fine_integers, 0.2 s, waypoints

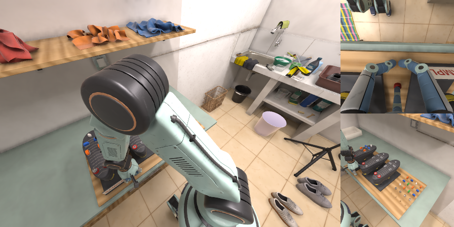R 291 225 27, 1 0 -100, 47 88 0, 56, tips 0 -11 147, 10 6 147, -73 42 146. Base. Camera 35 163 714, 53 -40 -75, -60 -80 0
29082,22461,2684,7595,30405,-8,5561,0,-1143,14667,965,567,14657,-7347,4232,14559,0,0,0

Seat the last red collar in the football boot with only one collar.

26730,22015,2599,7592,30458,-45,5092,0,-1078,14637,958,557,14660,-6623,3872,14817,-19,-21,3
